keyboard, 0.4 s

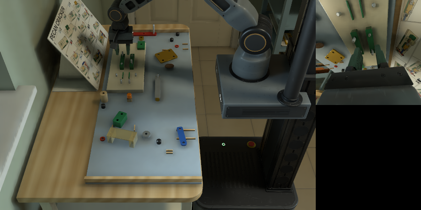R -168 918 1276, 0 100 1, -100 0 1, 34. Base. Camera 1025, -2 70 72, 100 2 0

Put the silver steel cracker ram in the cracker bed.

> d73 f1 s45 z2
